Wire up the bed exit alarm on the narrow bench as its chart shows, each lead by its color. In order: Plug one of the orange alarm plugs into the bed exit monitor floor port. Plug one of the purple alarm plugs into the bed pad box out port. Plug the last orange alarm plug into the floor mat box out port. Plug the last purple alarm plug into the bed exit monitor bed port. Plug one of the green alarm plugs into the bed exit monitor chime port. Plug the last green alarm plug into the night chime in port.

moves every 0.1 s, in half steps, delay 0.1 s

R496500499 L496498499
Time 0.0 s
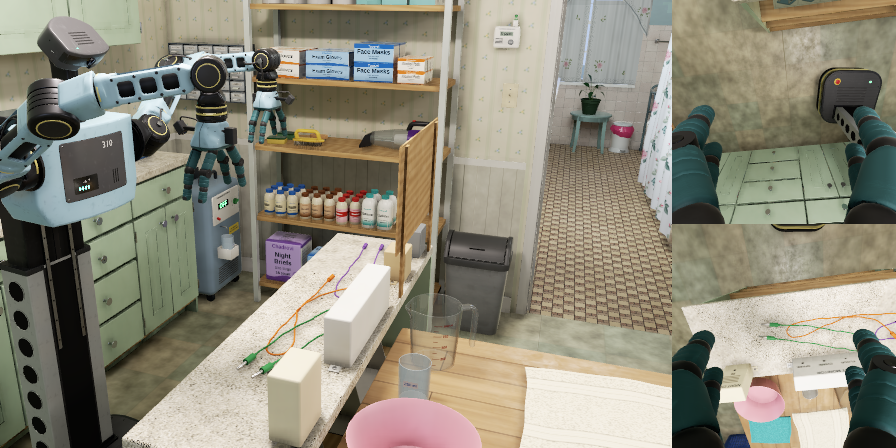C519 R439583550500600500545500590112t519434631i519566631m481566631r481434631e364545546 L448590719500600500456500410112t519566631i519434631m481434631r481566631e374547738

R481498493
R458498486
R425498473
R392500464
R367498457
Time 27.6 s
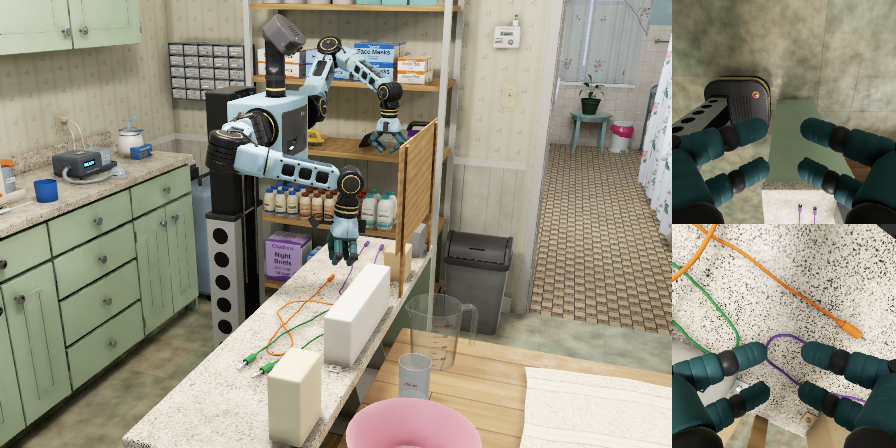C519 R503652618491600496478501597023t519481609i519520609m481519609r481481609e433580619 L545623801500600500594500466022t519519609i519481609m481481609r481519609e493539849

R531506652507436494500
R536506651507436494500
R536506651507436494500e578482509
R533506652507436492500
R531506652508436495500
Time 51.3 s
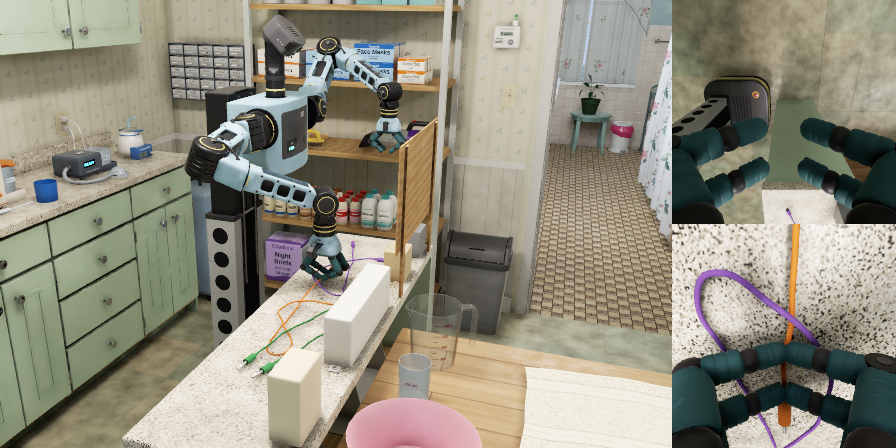C519 R493667626501600502408500539000t519495609i519507609m481507608r481494608e421586620 L545623801500600500594500466022t519519609i519481609m481481609r481519609e493539849

hold
hold
hold
R503480510500506500500
R508460523500514500500
R521438545498530499500
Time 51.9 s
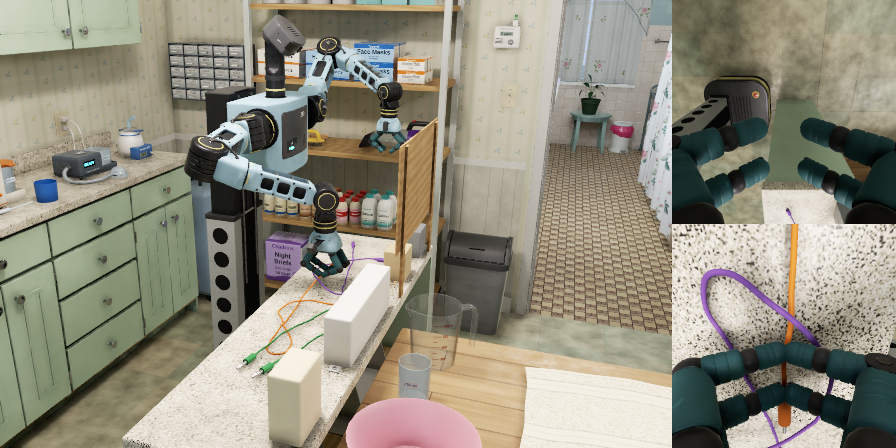C519 R493665627501600502408500540000t519495609i519507609m481507608r481494608e420585620 L545623801500600500594500466022t519519609i519481609m481481609r481519609e493539849

R530430565497546501500
R541440589497560503500t500508493i500486489m500489491r500511491
R547456606496568505500t500510492i500484487m500487489r500513489
R549474616495574507500t500511490i500483484m500485486r500515486
R552486619495576507500t500512489i500481482m500483484r500517484e623474498
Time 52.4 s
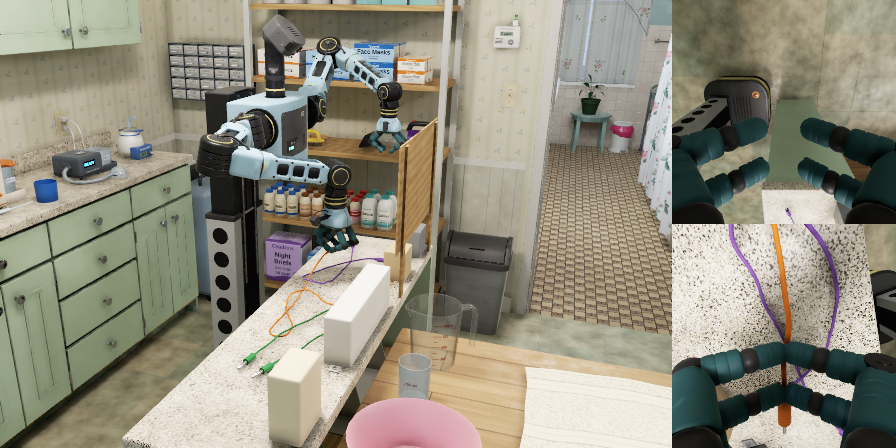C519 R500654642500600499428500569000t519495609i519507609m481506608r481494608e427583619 L545623801500600500594500466022t519519609i519481609m481481609r481519609e493539849

R552494621495578507500t500514487i500480479m500482482r500518481e631474506
R552498621497578507500t500514486i500479478m500481480r500519480e636476519 Le500500500
R551500623499578508500e638482532
R551500623499578508500
R552500621499578508500m500481481
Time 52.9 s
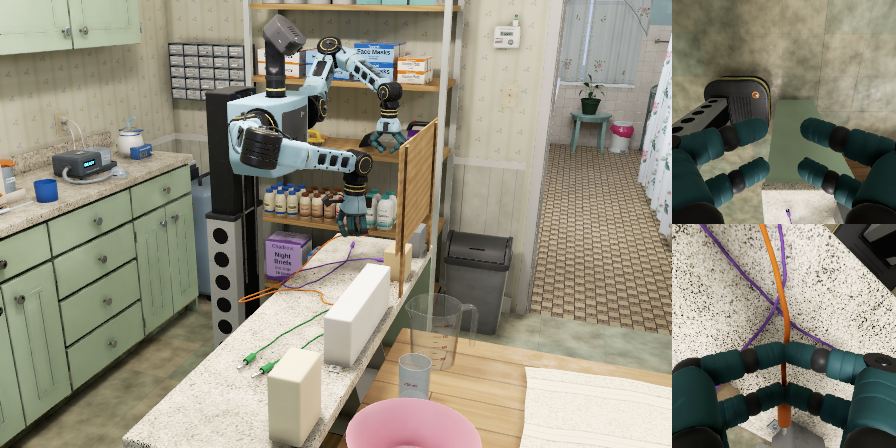C519 R511653666493600498474501596000t519495609i519506609m481506608r481494608e454579621 L545623801500600500594500466022t519519609i519481609m481481609r481519609e493539849

R554502622502576507500
R557510619502574507500
R557522612504568506500
R554542587503552503500
R548558559504532501500
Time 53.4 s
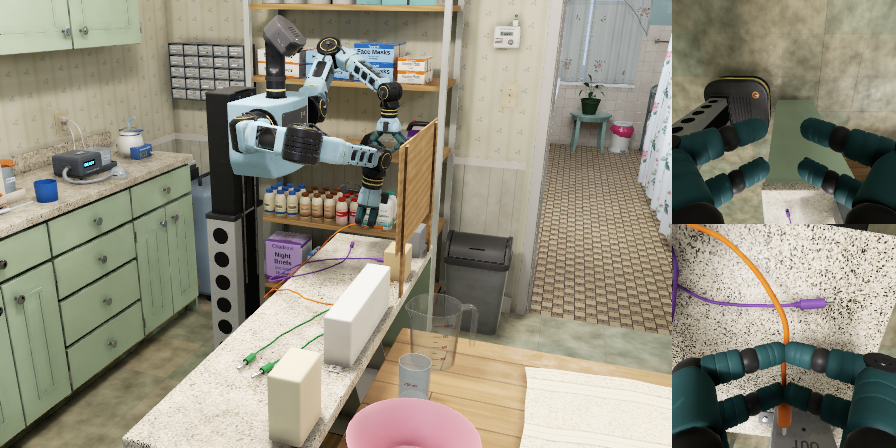C519 R522655690487599502524501597000t519495609i519506609m481506608r481494608e478579633 L545623801500600500594500466022t519519609i519481609m481481609r481519609e492539849

R540556530503516499500
R531544510
R520526499
hold
Rt500512489i500482482m500484485r500516484
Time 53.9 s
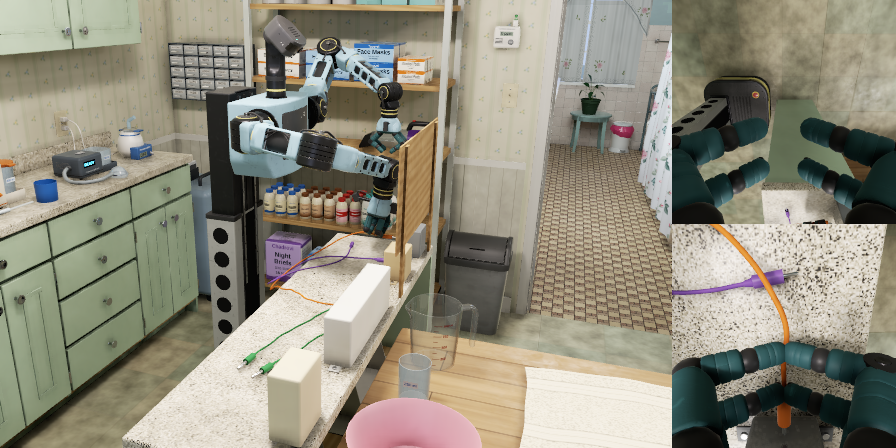C519 R529664695487599504533500594000t519495609i519506609m481506608r481494608e486585640 L545623801500600500594500466022t519519609i519481609m481481609r481519609e492539849

Rt500510492i500485487m500487489r500513489
Rt500507494i500489491m500491493r500509492
hold
hold
hold
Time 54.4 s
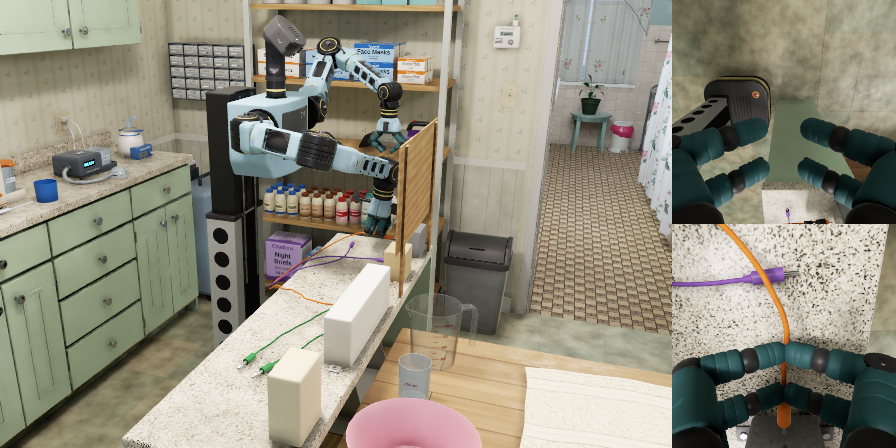C519 R530664695487599504533500594000t519495609i519507609m481506608r481494608e486585640 L545623801500600500594500466022t519519609i519481609m481481609r481519609e492539849

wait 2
R507498494501500503500
R514496492502498507500
R518496492
R516496493502500505500
R511498494
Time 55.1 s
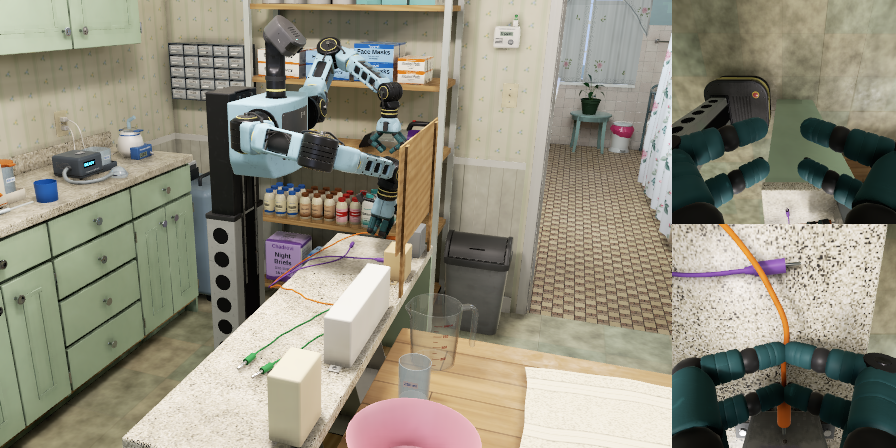C519 R532664694484599505533500595000t519495609i519507609m481506608r481494608e487585641 L545623801500600500594500466022t519519609i519481609m481481609r481519609e492539849

R508498495
R510498495
R510498495
R508498497
hold
